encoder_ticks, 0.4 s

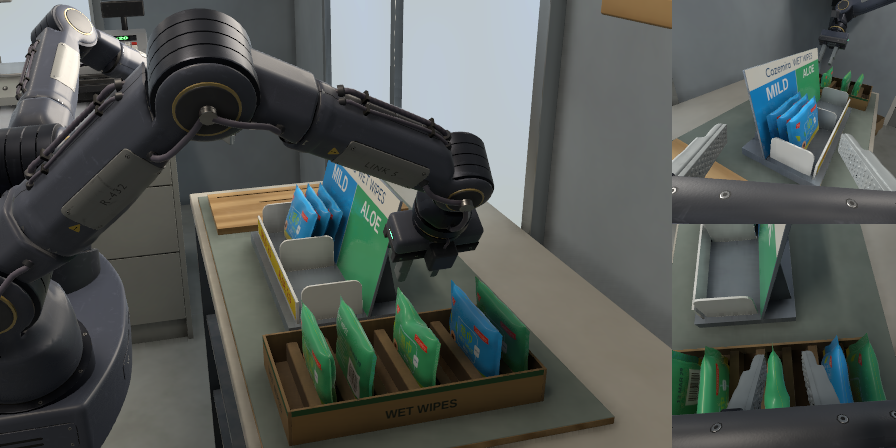R joints 10 43 11 76 10 61 82, 568 -134 159, 2 59 -81, 100 0 3, 34. L joints 79 45 40 72 32 88 61, 441 456 203, 46 -87 -19, -88 -47 0, 110. Torso joints 505. Base. Camera 234 -1009 611, 23 90 -38, 97 -25 -2
2163,2534,2170,2914,2163,2747,2981,34,2947,2562,2505,2867,2411,3051,2738,110,505,0,0,2048

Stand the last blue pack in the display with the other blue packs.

2190,2642,2156,2703,2154,2846,2943,35,2948,2562,2505,2868,2412,3051,2738,110,505,0,0,2048
